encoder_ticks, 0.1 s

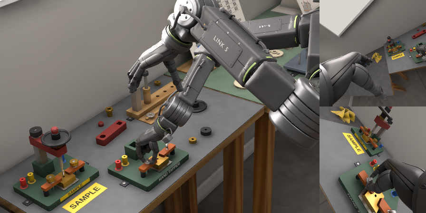R joints 82 7 -111 80 44 -64 97, 575 38 64, 1 2 -100, 100 -7 1, 8, tips 13 25 105, 13 53 105, 5 37 56, -8 35 49, -18 34 45. L joints 164 67 -129 113 101 -81 40, 441 311 472, 0 0 -100, -100 0 0, 81, tips 13 10 103, 18 -89 104, 3 -90 105, -11 -90 102, -24 -88 86. Torso joints 800. Base. Camera 135 1287 1010, 26 -83 -50, -96 -26 -7
2983,2132,780,2955,2552,1325,3153,8,13,25,105,13,53,105,5,37,56,-8,35,49,-18,34,45,3918,2816,576,3336,3194,1126,2504,81,13,10,103,18,-89,104,3,-90,105,-11,-90,102,-24,-88,86,800,0,0,2048

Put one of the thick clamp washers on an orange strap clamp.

2984,2132,779,2955,2552,1326,3153,7,12,24,105,13,53,105,5,37,55,-8,35,49,-18,35,44,3918,2816,576,3336,3194,1126,2504,81,13,10,103,18,-89,104,3,-90,105,-11,-90,102,-24,-88,86,800,0,0,2048
